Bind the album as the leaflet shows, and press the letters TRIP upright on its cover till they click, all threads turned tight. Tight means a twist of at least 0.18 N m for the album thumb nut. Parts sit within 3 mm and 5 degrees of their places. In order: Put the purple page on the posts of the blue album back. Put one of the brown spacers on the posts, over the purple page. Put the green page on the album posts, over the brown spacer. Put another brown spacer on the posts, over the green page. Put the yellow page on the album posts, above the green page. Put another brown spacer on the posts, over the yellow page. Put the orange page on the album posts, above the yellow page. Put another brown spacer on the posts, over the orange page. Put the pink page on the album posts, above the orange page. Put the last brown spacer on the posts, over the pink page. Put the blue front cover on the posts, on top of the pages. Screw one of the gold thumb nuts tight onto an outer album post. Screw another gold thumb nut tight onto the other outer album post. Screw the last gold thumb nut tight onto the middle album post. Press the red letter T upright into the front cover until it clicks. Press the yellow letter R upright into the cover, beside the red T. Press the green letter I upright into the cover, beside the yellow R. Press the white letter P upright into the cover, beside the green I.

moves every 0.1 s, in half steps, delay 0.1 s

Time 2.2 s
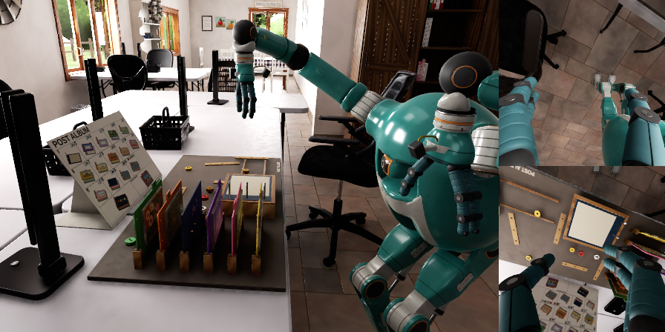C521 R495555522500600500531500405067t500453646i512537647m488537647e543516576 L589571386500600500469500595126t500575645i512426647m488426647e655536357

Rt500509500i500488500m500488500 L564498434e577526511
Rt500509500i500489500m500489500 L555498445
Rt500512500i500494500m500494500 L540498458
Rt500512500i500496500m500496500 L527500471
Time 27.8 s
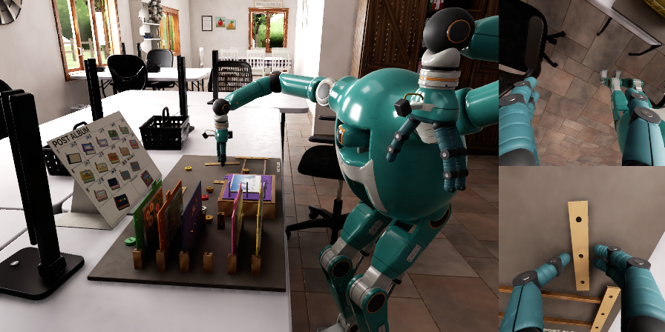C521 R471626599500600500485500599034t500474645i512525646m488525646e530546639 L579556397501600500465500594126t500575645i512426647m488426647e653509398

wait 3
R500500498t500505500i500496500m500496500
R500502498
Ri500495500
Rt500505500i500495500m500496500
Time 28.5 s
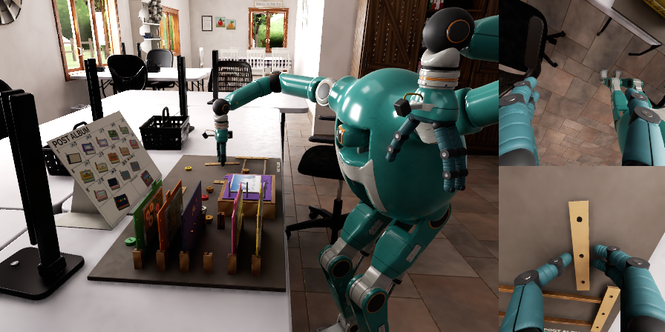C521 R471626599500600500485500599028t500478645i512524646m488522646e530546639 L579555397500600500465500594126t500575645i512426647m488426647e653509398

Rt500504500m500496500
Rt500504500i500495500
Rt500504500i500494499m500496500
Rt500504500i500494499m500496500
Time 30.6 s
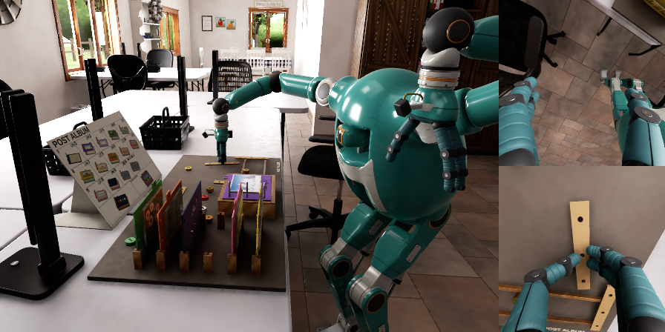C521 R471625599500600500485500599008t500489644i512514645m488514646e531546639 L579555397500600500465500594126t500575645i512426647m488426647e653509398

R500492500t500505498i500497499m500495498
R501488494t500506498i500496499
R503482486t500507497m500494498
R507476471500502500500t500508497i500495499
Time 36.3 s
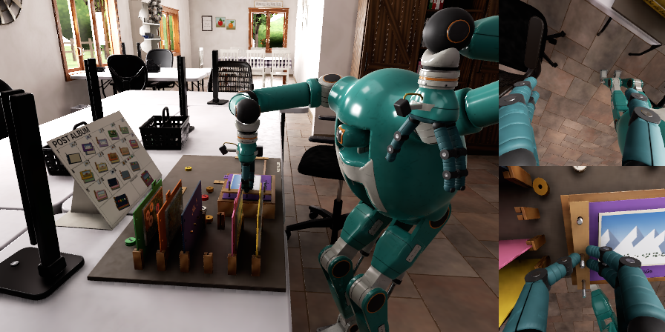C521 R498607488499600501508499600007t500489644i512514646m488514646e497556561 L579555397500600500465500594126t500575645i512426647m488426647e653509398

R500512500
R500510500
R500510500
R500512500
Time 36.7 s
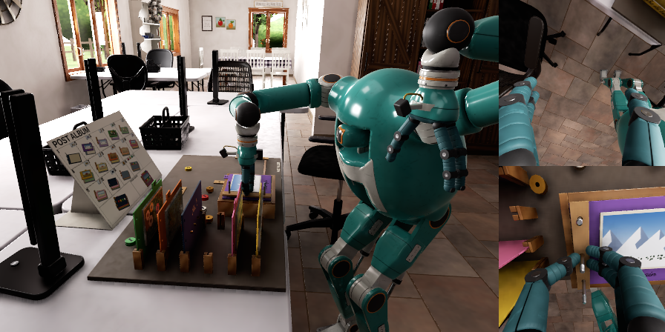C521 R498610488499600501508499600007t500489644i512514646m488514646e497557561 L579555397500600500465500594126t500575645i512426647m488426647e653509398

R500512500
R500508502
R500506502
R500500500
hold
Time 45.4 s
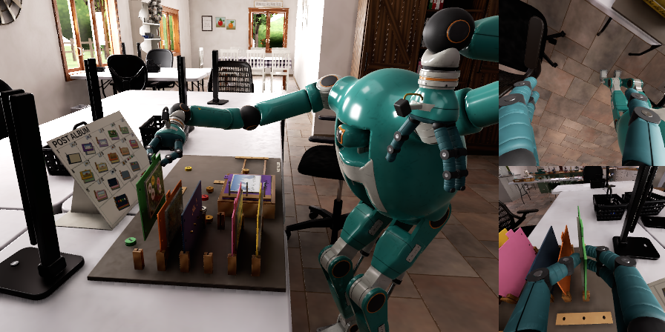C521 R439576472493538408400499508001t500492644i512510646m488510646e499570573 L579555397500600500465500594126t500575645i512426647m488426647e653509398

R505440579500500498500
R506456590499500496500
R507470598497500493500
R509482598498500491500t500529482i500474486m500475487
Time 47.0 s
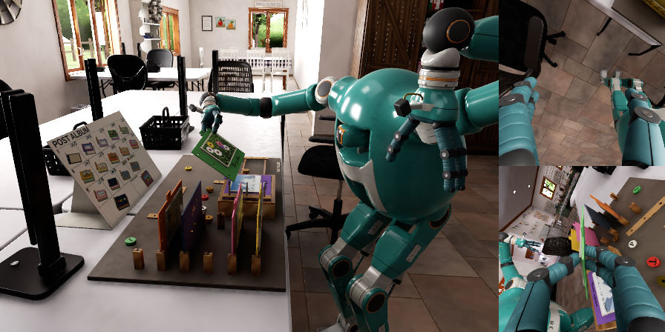C521 R474575525519527405454588516001t500491645i512509646m488510646e521572625 L579555397500600500465500594126t500575645i512426647m488426647e653509398

R554530526504498448500
R545534520504498456500
R536536514504500464500
R528536510505500470500
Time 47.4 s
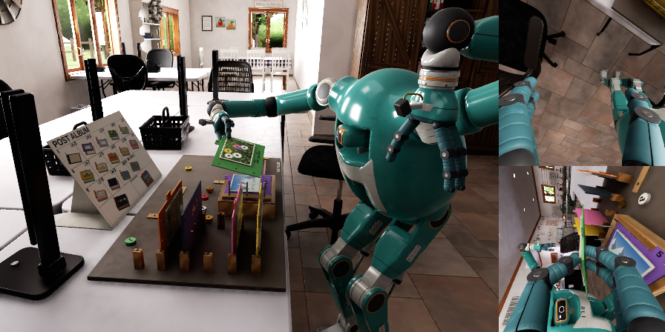C521 R484582529527522406486597519001t500491645i512509646m488510646e527573631 L579555397500600500465500594126t500575645i512426647m488426647e653509398

R523534507503498476500e510502508
R518528504502498482500
R510520502503500488500
R506510501501500494500
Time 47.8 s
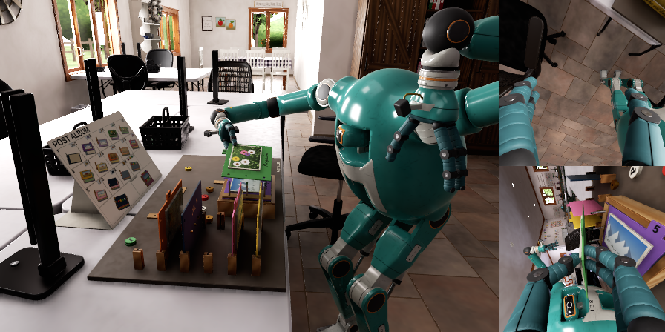C521 R488588531530520407500598521001t500491645i512509646m488510646e528574632 L579555397500600500465500594126t500575645i512426647m488426647e653509398

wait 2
R500500500
hold
R500502500
R500506500498500498500
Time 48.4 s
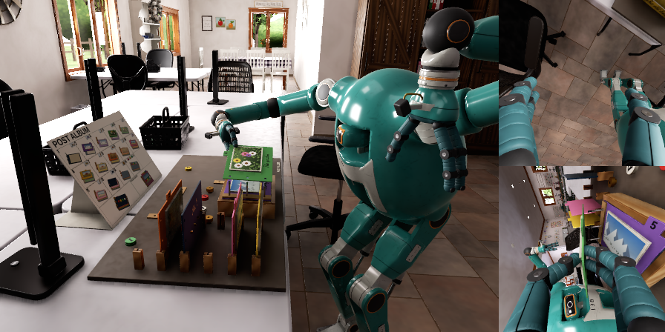C521 R488589531531520407500598521001t500491645i512509646m488510646e528574632 L579555397500600500465500594126t500575645i512426647m488426647e653509398

R500510500495502497500
R500516500493502496500
R498518498495502497500
R498516498497500497500
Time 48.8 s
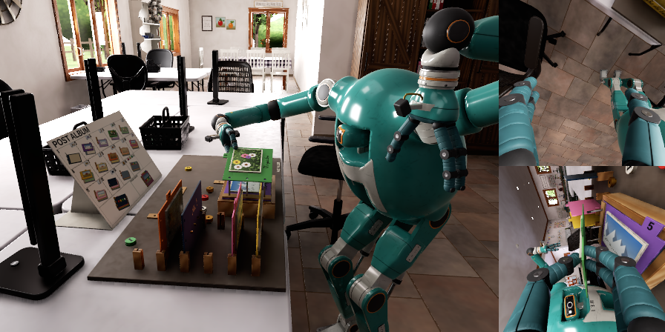C521 R488592530530516406503598518001t500491645i512509646m488510646e529577631 L579555397500600500465500594126t500575645i512426647m488426647e653509398

R500514500
R500512500
R500510500
R500506500
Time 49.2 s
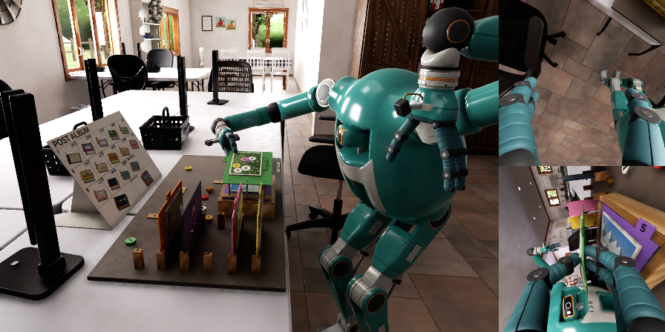C521 R488594530530515406504598517001t500491645i512509646m488510646e530579630 L579555397500600500465500594126t500575645i512426647m488426647e653509398

R500504500
hold
hold
hold
R500502498
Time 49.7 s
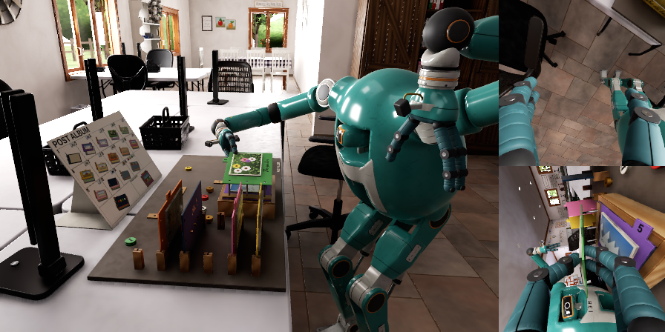C521 R488595531530515406503598517001t500491645i512509646m488510646e530579630 L579555397500600500465500594126t500575645i512426647m488426647e653509398

R500506498
R500512500
R500518500
R502524500
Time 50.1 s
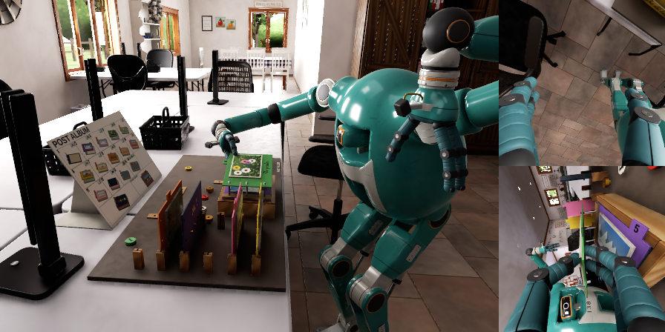C521 R488597530530516406503598517001t500491645i512509646m488510646e530581630 L579555397500600500465500594126t500575645i512426647m488426647e653509398

R502526500
R500526500
R500524500
R500516500
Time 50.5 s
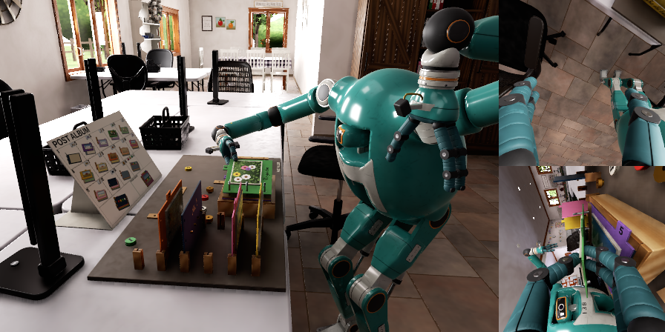C521 R488603530530515406503598517001t500491645i512509646m488510646e531584629 L579555397500600500465500594126t500575645i512426647m488426647e653509398

R500510500
hold
hold
R500500500500502500500
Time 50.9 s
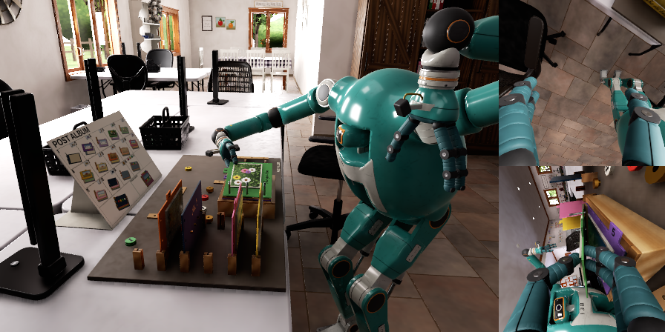C521 R488604530530515406504598517001t500491645i512509646m488510646e531584628 L579555397500600500465500594126t500575645i512426647m488426647e653509398

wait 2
Rt500524486i500481490m500482491
Rt500508496i500493497m500493497
Rt500499500i500501500m500501500
R500500502t500498500i500502500m500502500
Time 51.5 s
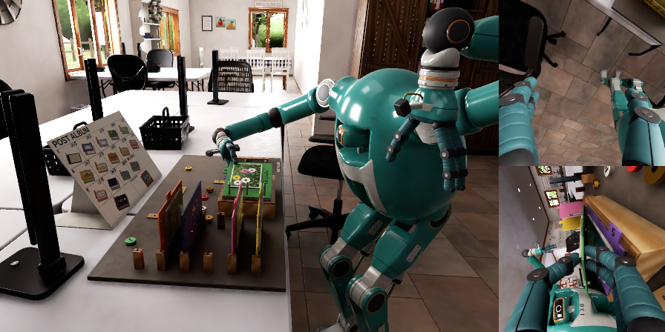C521 R488604531530516406504598517004t500489645i512510646m488510646e531584629 L579555397500600500465500594126t500575645i512426647m488426647e653509398

Rt500497500i500503500m500503500
R500500500t500496500i500504500m500504500
Rt500487500i500513500m500513500
Rt500487500i500513500m500513500
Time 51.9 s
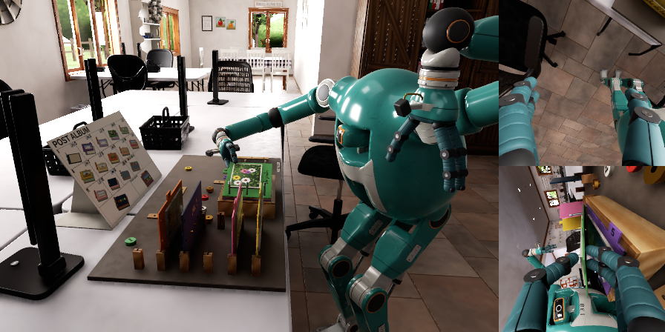C521 R488604531530515406504598517014t500484645i512516646m488516646e531584629 L579555397500600500465500594126t500575645i512426647m488426647e653509398

Ri500510500
Rt500495500
Ri500504500m500501500
hold
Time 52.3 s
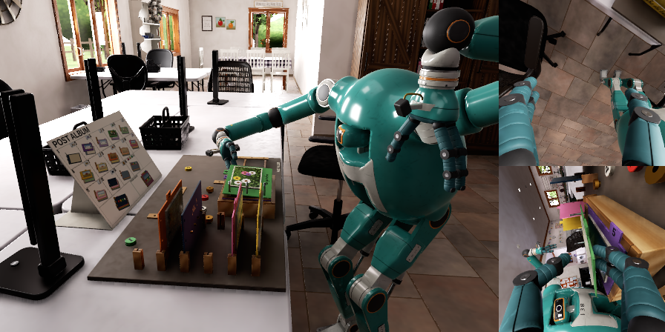C521 R488604531530515406504598517033t500474645i512523646m488526646e531584629 L579555397500600500465500594126t500575645i512426647m488426647e653509398

Ri500505500
R499502504i500505501
R498502508i500506501
R497502514
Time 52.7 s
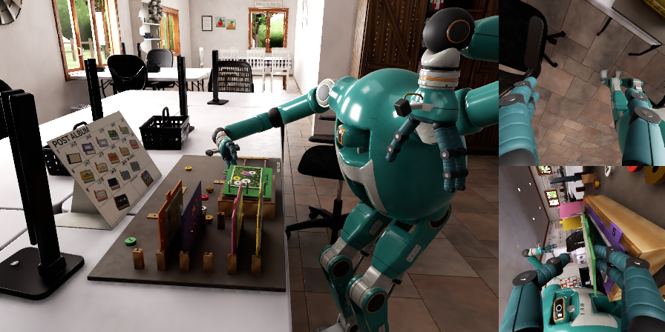C521 R488604531530515406503598517034t500474645i512524646m488526646e531584629 L579555397500600500465500594126t500575645i512426647m488426647e653509398

R496502516
R496502520i500505501
R495502521
R495500521
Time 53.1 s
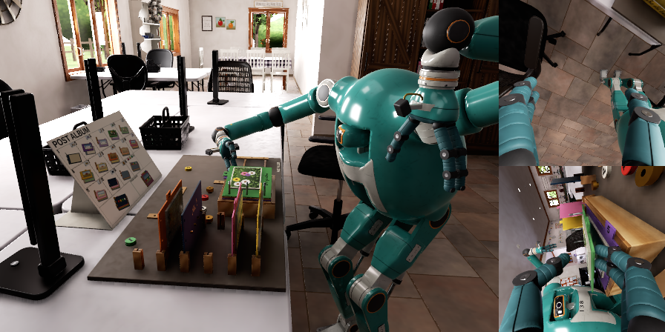C521 R487604535529516406504598517036t500474645i512527647m488526646e532583630 L579555397500600500465500594126t500575645i512426647m488426647e653509398

R497498522
R497496522
R495492523i500499500
R493484523502498502500i500497499
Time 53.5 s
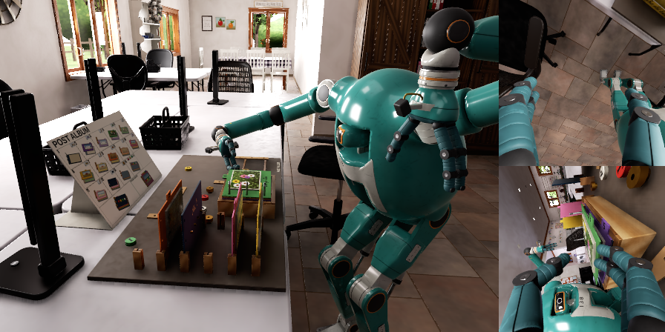C521 R486603540530515406504598517037t500474645i512530647m488526646e533582632 L579555397500600500465500594126t500575645i512426647m488426647e653509398

R489478522503498507500i500496499
R479480512509496516500
R469488499517494526500
R459500483524490538500
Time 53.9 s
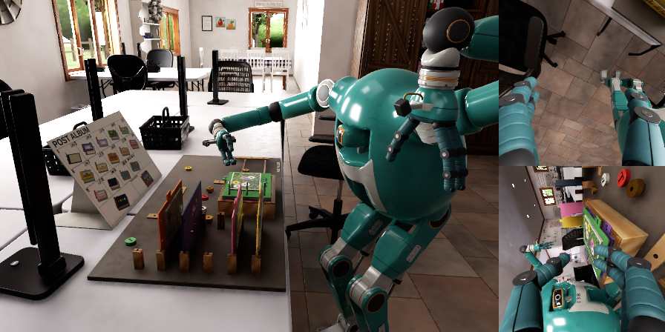C521 R482600543530525408492597524035t500474645i512526647m488526646e530577632 L579555397500600500465500594126t500575645i512426647m488426647e653509398

R451510471530488548500
R448514466532484550500
R446518465534480551500
R447520463534476549500
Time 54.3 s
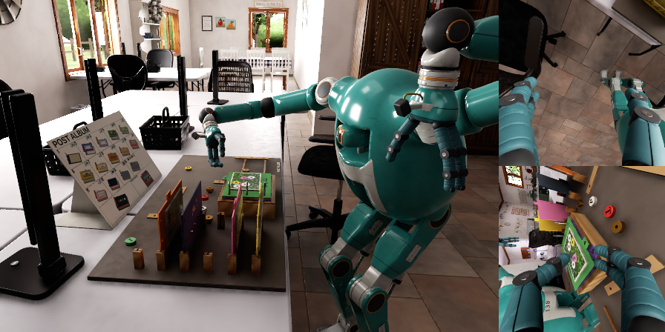C521 R471604536526555421455580541035t500474645i512526646m488526646e519571623 L579555397501600500465500594126t500575645i512426647m488426647e653509398

R447518463535472547500
R447518461537470543500
R447518461538468541500
R447520463538466539500
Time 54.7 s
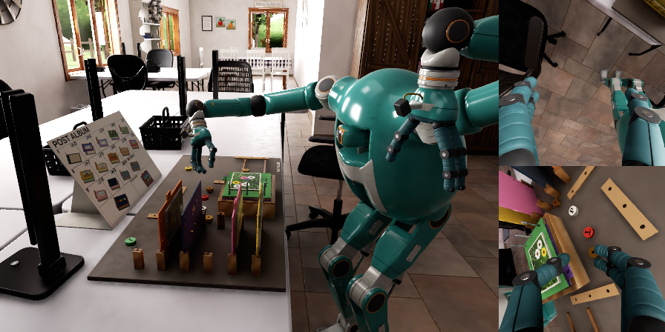C521 R459608529519581444424548544035t500474645i512526646m488526646e507567607 L579555397501600500465500594126t500575645i512426647m488426647e653509398

R447520463537464537500
R447520461540462534500
R447522461540460530500
R449524462539460525500
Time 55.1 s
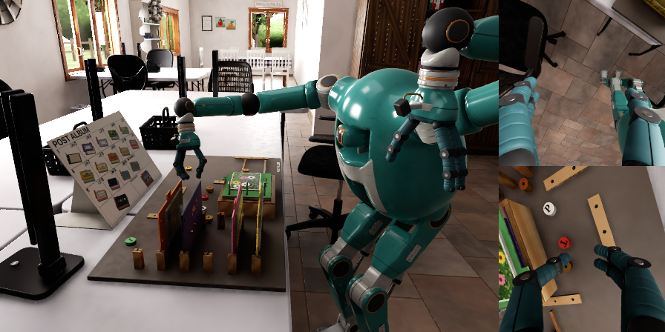C521 R447613522509596474405517528035t500474645i512526646m488526646e498561586 L579555397501600500465500594126t500575645i512426647m488426647e653509398

R455526465538464521500
R465526474531472515500
R475524482522478511500
R486522491511488507500
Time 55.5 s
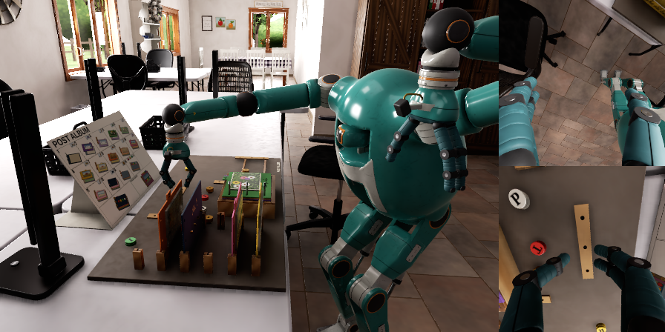C521 R439618517501600498400501508035t500474645i512526646m488526646e497558565 L579556397501600500465500594126t500575645i512426647m488426647e653509398

R495516497505496503500
R498508500
hold
hold
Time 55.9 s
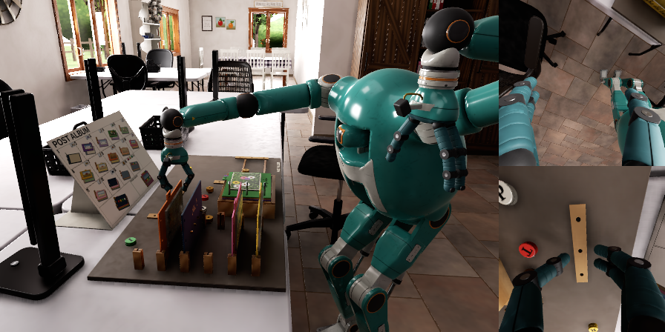C521 R438620516500600500400500506035t500474645i512526646m488526646e497558562 L579555397500600500465500594126t500575645i512426647m488426647e653509398

hold
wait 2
R500502500
R502504500
R502508502
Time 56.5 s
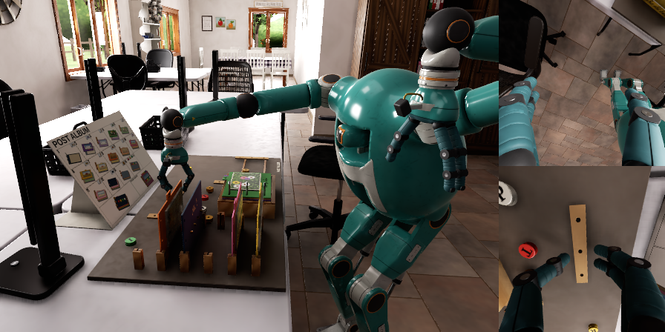C521 R438621516500600500400500506035t500474645i512526646m488526646e497559562 L579555397500600500465500594126t500575645i512426647m488426647e653509398

R502510502
R502510502
R500510500
R500512500
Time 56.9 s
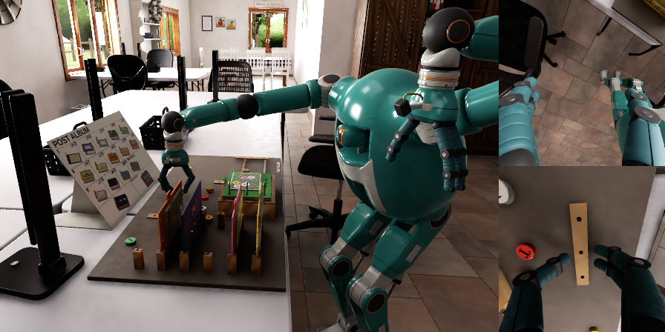C521 R438623517500600500400500506035t500474645i512526646m488526646e497560562 L579555397500600500465500594126t500575645i512426647m488426647e653509398

R500512500
R500512500
R500510500
R500510500
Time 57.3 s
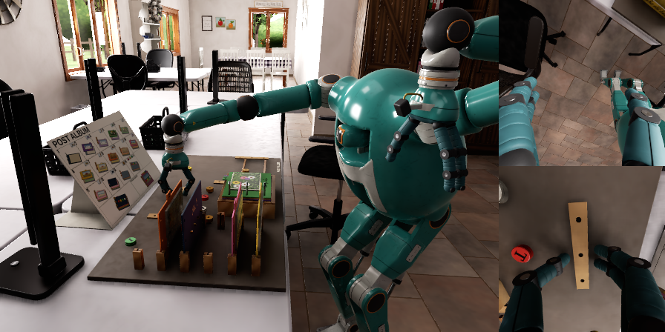C521 R438625517500600500400500506035t500474645i512526646m488526646e497561562 L579555397500600500465500594126t500575645i512426647m488426647e653509398

R500510500
R500508500
R500500500
hold
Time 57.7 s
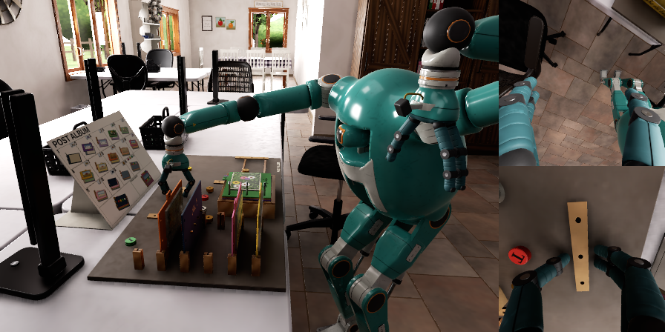C521 R438626517500600500400500506035t500473645i512526646m488525646e497561562 L580555397500600500465500594126t500575645i512426647m488426647e653509398

hold
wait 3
Rt500505500i500496500m500496500
hold
R500502500i500495500
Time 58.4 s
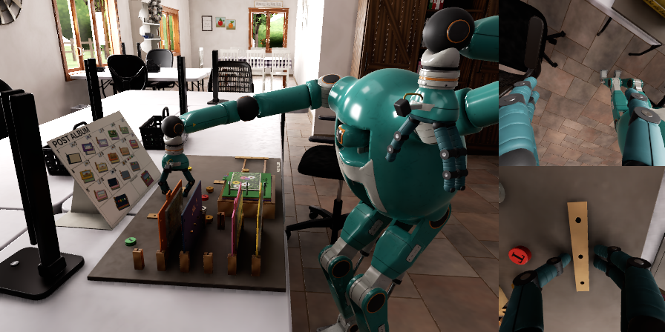C521 R438626517500600500400500506030t500477645i512524646m488523646e497561562 L579555397500600500465500594126t500575645i512426647m488426647e653509398

Rt500505500i500495500m500496500
Rt500504500m500496500
Rt500505500i500495500
Rt500505500i500495500m500496500
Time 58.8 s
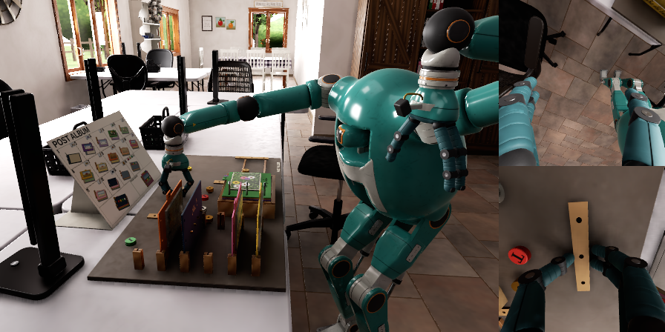C521 R438626517500600500400500506022t500481645i512522647m488519646e497561562 L579555397500600500465500594126t500575645i512426647m488426647e653509398

Rt500504500i500494500m500496501
Rt500499500
Rt500499500i500494499m500501500
Rt500501499i500498499m500498499
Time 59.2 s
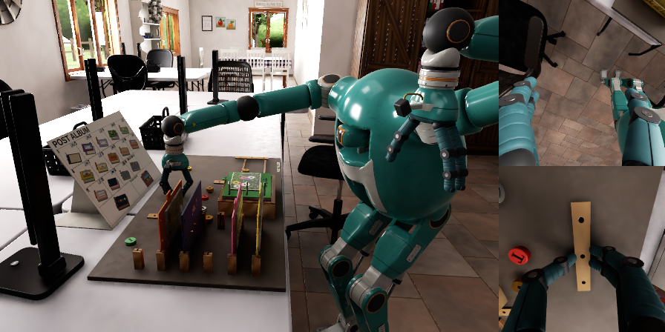C521 R438626517499600500400499506018t500482646i512518647m488518647e497561562 L579555397500600500465500594126t500575645i512426647m488426647e653509398

Rt500508497i500497498m500495498
Rt500508498i500497499
R502504500
Rt500504499i500496499
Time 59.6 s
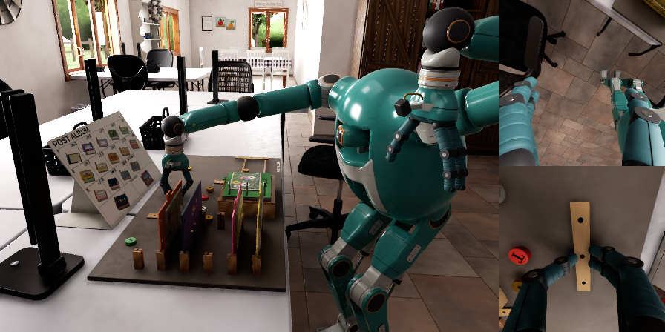C521 R438626517500600500400500506014t500487645i512518647m488517646e497561562 L580555397500600500465500594126t500575645i512426647m488426647e653509398

hold
R500502500
hold
R500500500
hold
R502500500i500497499m500496499
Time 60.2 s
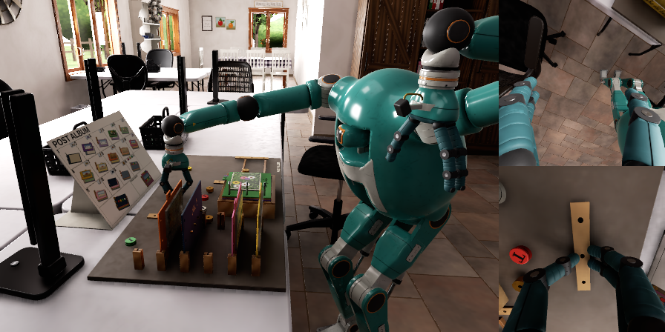C521 R438625517500600500400500506009t500489644i512515646m488515646e497561562 L579555397500600500465500594126t500575645i512426647m488426647e653509398

R500498500t500502499i500497499m500496499
R500498502t500503499i500497499
R500496500t500504499i500497499m500496499
R500496500t500505498i500496499m500495499
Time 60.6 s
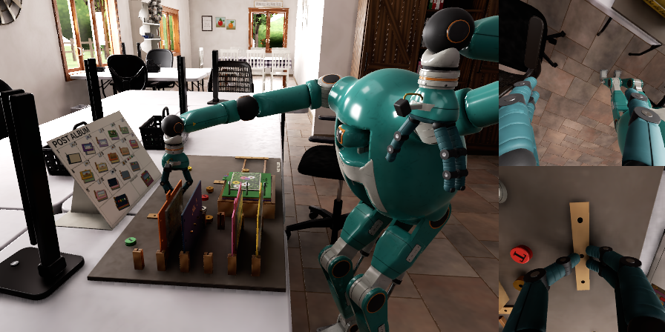C521 R438625517500600500400500506008t500489644i512514645m488513646e497561562 L579555397500600500465500594126t500575645i512426647m488426647e653509398

R500494500t500506498
R500488500t500507497i500495499m500494498
R502476498498502500500
R507462495498506500500t500508496i500494498m500493497
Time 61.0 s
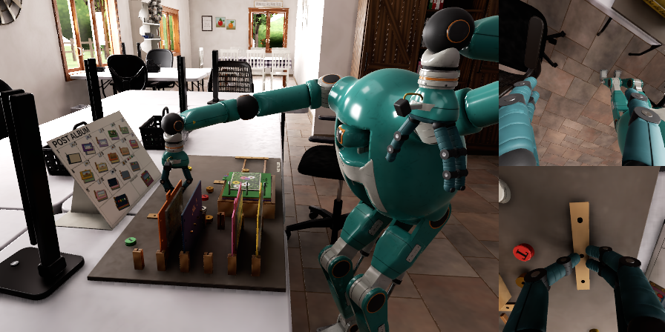C521 R439622517500600500400500507007t500489644i512513646m488513646e497559563 L579555397500600500465500594126t500575645i512426647m488426647e653509398

R514444493500510500500t500509496i500493497m500492497
R523432491500518500500t500510496
R534432485500526498500t500511495i500492497m500491496
R548440480500536498500
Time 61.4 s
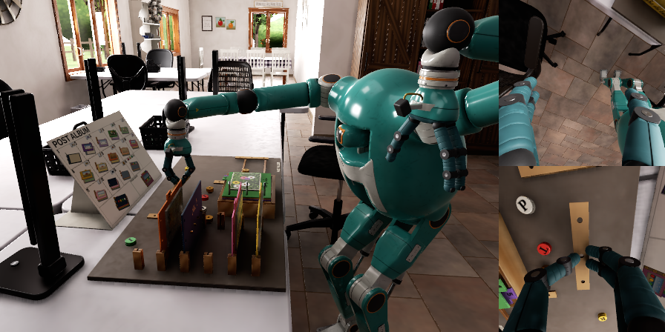C521 R443609514500600499402500520007t500489644i512513646m488513646e496554568 L579555397500600500465500594126t500575645i512426647m488426647e653509398

R560456472500544498500
R566470470500550498500
R571478467500556498500
R575482466500558498500
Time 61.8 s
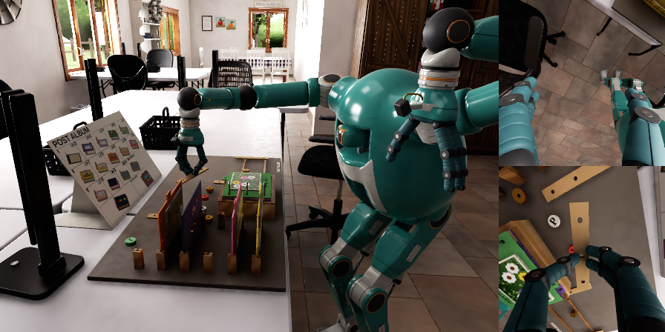C521 R457601508500600499415500553007t500489644i512513646m488513646e496553571 L579555397500600500465500594126t500575645i512426647m488426647e653509398

R578484464500560498500
R578484464500560498500
R576484464500560498500e498490489
R576484464500558498500e499486485
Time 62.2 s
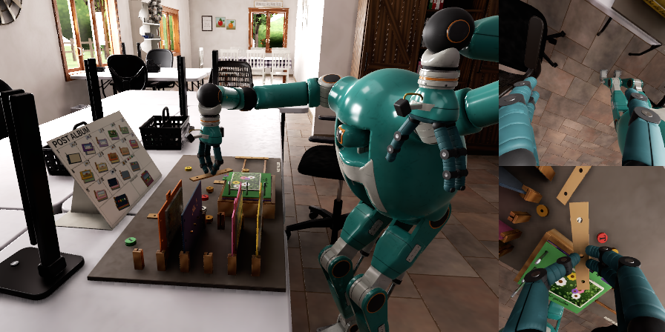C521 R474598500499600500446500584007t500489644i512513646m488513646e496553570 L579556397501600500465500594126t500575645i512426647m488426647e653509398

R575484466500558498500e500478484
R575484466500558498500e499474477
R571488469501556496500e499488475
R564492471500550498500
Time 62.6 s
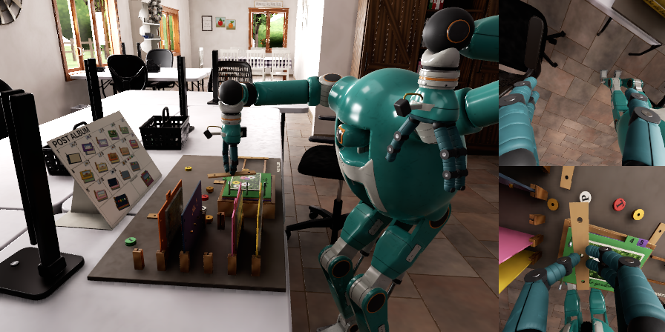C521 R490595493500600500485500599007t500489644i512513646m488513646e495549566 L579556397501600500465500594126t500575645i512426647m488426647e653509398

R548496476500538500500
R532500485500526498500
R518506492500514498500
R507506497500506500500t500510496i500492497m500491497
